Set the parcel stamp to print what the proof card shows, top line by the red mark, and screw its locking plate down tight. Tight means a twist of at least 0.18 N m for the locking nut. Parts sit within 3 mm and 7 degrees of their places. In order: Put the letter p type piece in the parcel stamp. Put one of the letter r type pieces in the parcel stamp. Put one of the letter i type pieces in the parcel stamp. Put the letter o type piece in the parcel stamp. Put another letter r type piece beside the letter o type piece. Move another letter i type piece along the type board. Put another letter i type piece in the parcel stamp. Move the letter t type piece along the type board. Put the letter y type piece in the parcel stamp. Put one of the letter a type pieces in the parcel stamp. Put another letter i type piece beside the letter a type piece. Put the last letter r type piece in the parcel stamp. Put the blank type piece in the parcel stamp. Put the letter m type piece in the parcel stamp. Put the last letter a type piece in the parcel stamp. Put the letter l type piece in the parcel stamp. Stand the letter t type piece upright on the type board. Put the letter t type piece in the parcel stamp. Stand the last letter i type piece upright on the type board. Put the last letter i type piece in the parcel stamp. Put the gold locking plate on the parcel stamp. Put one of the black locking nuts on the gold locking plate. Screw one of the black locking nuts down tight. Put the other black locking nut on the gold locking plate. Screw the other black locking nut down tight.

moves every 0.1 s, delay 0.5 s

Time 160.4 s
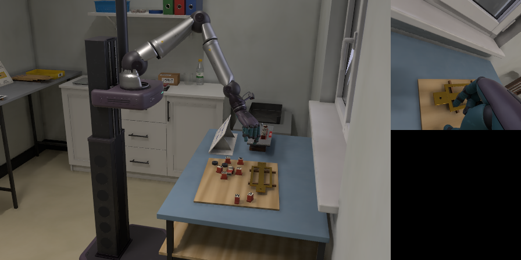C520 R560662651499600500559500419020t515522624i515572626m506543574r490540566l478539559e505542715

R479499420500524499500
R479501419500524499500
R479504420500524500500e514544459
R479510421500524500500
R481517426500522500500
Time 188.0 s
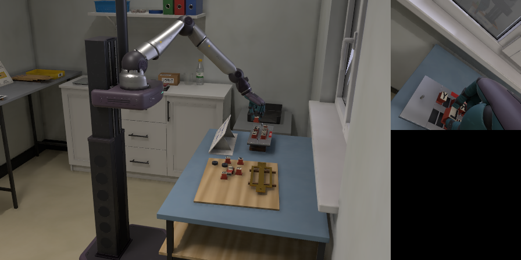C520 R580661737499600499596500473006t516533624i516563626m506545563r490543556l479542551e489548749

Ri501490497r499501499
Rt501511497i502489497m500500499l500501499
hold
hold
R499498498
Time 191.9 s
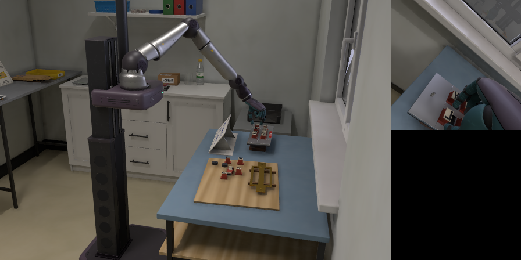C520 R580666736500600500597500477018t515524625i515570626m507543570r490541562l478539556e492550747

R468499423499498501500
R469499423499498501500
R468499423499498500500
R468499423499498500500
R468499423499498500500
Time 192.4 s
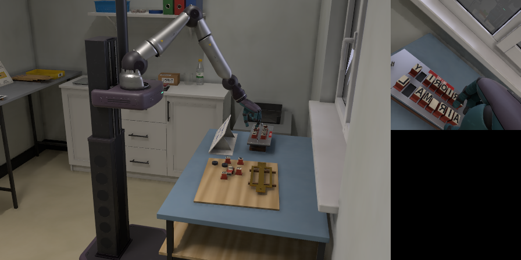C520 R569662708500600498598499479017t515524624i515570626m507543574r490541565l479539559e496535726

R468501423
R469505424499499500500
R470511425498499500500
R473520434
R478529448499499500500
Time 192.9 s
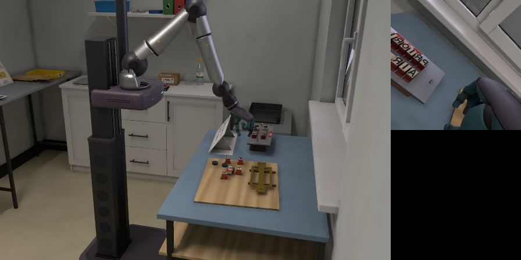C520 R556662675499600496598500482017t515524624i515570626m507543574r490540566l479539559e499528694

R484532467
R491528482
R496518493
R498509497
hold
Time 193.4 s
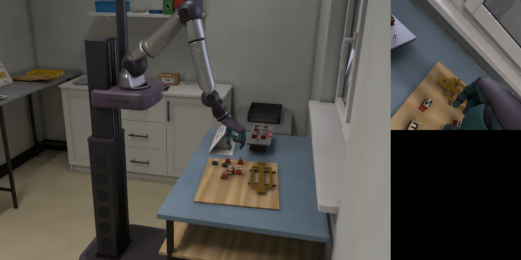C520 R543666641499600493599500484017t515524624i515570626m507543574r490540566l479539559e493532660

R499500500
hold
hold
hold
hold
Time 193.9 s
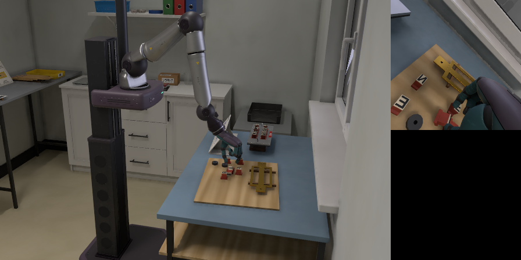C520 R540675635499600493599500484017t515524624i515570626m507543574r490540566l479539559e496539655

R499499501
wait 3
R500506500
R500512500
R499516500
R499516501
R499512501
R499509501
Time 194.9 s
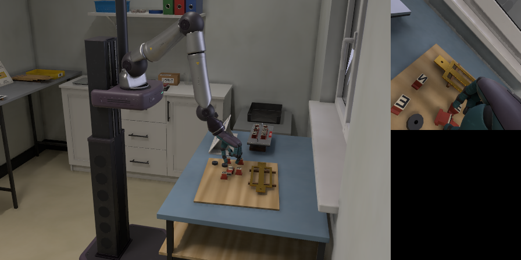C520 R540676635499600493599500484017t515524624i515570626m507543574r490540566l479539559e496539655

hold
R499502500
hold
hold
hold
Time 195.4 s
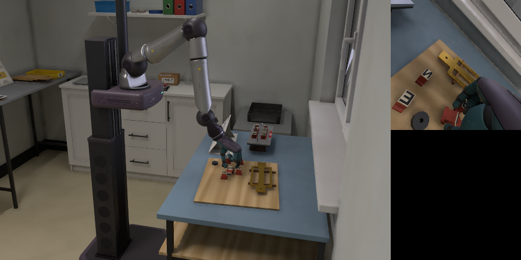C520 R540682635499600493599500484017t515524624i515570626m507543574r490540566l479539559e499545655

Rt500505500i500494500
hold
Rt500505500i500494500
Rt500505500i500496500
Rt500504499i500494499
Rt500509498i501489497m500500498r500500498l500500498
Rt501512496i502487495m500500497r500500497
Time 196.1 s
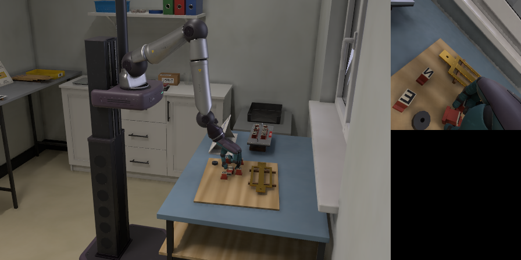C520 R540683635499600493599500484014t515526624i515567626m507543574r490540566l479539559e500545655

Rt501510497i502490496m500500497l501500497
R499496500499500500500t501509498i501491498m500500497r500500497
R499489501498500501500t501511497i502490497m500500497r500500497l501501498
R495484502493500502500t501514496i502486496m500500497l500500498
R490482504485500503500t501512497i502488496m500500497r500500497l500500498
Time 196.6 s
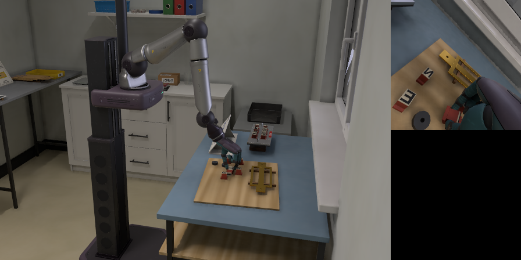C520 R540683635499600493599500484007t515530624i515561626m507543573r490540565l479539558e500545655

R485486505478500503500t501510497i501491497m500500497l500500498
R482491506474500504500t501508498i501492498m500500497r500501497l500501498
R479495505471500504500t501507498i501494498m500500497l500501498
R478499504470500505500t501506499m500501498l500501499
R478502503470500505500t501505499i501494499m499501500r500501500
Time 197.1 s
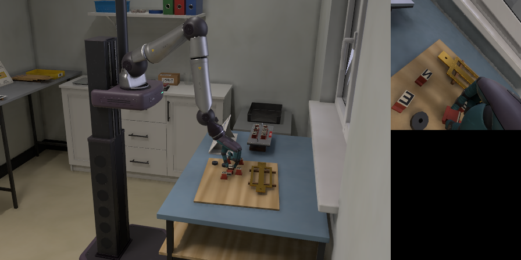C520 R539679635498599489599500484006t515531624i516561625m507543568r490540561l479540555e501542662

R479505503471500504500m499501502r500501501l500500501
R481508502474500504500t501507498i501493498
R485511502478500503500t500506499i501494498m500500501
R489513501483500502500t500504499i500496499m500500501r500500501l501500501
R493514500487500502500t500503499i500497499m500499502r500499502e493545540
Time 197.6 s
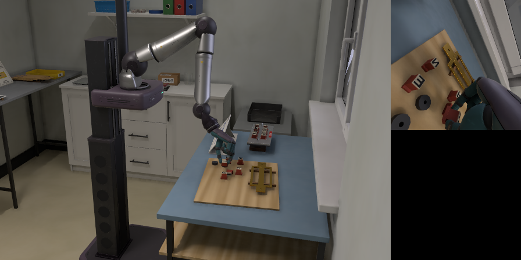C520 R532676636493590457599500484007t515531624i516561625m507544564r490541557l478541552e511547692

R496513500491500501500m500499503l501499502e494535527
R497512500t500502499i500497499r500499503l500499502e496526515
R498509500t500505499i501496499m500500503l500499502e498516507
Rt500509498i501492498m500501500r500500501
R499502499t501512497i502489497m500501498r500501498l500501498
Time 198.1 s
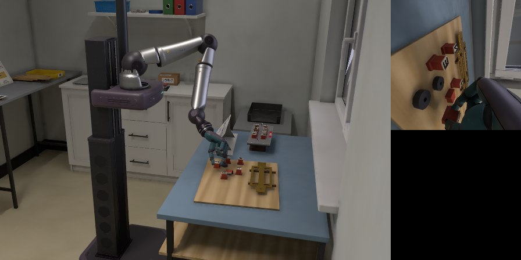C520 R525680636489568427599500484008t515530624i515562626m506544566r490542559l478541554e512573727

Ri502488496m500500497l501501498
Rt501510498i502489497m500500497r500500497l501501498
Rt501508498i501491497m500500497r500501497l500501498
Rt501508498i501492498m500500497
Rt501506498i500494498m500501498l500501498
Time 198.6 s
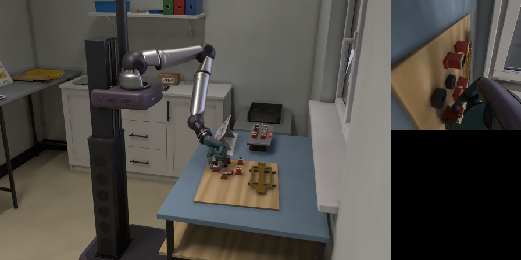C520 R524683636488563423599500484007t515531624i516562626m506544570r490541562l479539556e511579731

Rt501505499i501495499m500500501l501500500
R499500499t501504499i501496499m500500502r500500501l501499501
Rt501505499m500499503r500499502l500499502
hold
Rm500500502r499499502
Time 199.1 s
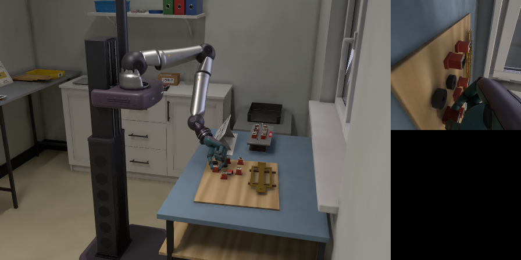C520 R524684636488563423599500484007t515531624i516561626m506544564r490542558l478541553e511579731

Rl500500501
Rt500504499
Rt500503499i500497499
Rt500501500i500499500
Rt500499500i500501500l500500499
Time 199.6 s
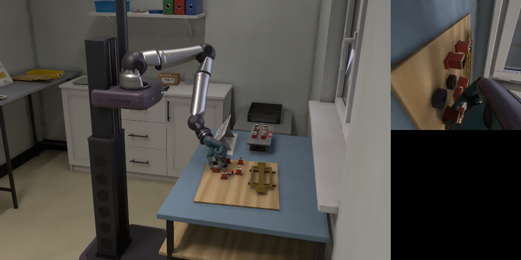C520 R524684636488563423599500484007t516530624i516562626m506544567r490541560l478541554e512580731

Rt500497500i500503500
Rt500495500i500505500
R499500499t500491500i499510500m500500502r500500502l501499502
Rt500495500i499507500l501498503
Rm500501503
Rm500500502r500500502l501499502
Rm500500502r500500502l500500502
